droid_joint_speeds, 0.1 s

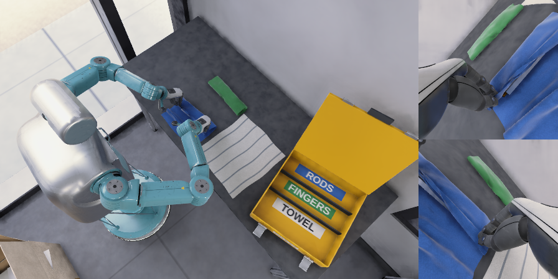R joints 77 37 -86 105 36 -67 67, 545 -120 38, 0 0 -100, 99 17 0, 0, tips 15 41 124, 21 48 125, 5 48 126. L joints 70 29 -79 105 30 -79 71, 535 84 38, 0 0 -100, -100 7 0, 0, tips 15 -41 125, 22 -50 126, 4 -48 126. Torso joints 264. Base. Camera 230 -642 1339, 21 33 -92, 77 -63 -4

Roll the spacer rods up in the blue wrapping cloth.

[-0.01, 0.02, 0.00, 0.03, -0.01, -0.01, 0.02, 1.00, 0.000, 0.000, 0.000, 0.000, 0.000, 0.000, 0.000, 0.000, 0.000, -0.03, 0.02, -0.01, 0.07, -0.03, -0.03, 0.04, 1.00, 0.000, 0.000, 0.000, 0.000, 0.000, 0.000, 0.000, 0.000, 0.000, 0.000, 0.000, 0.000, 0.00]
